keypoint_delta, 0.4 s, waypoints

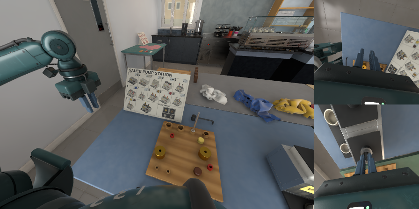R 703 320 102, 0 100 1, 34 -1 94, 9. L -245 258 305, 0 100 0, 34 0 94, 17. Base. Camera 518, 0 63 78, 100 0 0

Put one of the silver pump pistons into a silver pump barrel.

R500500500496500490504500510 B500500500
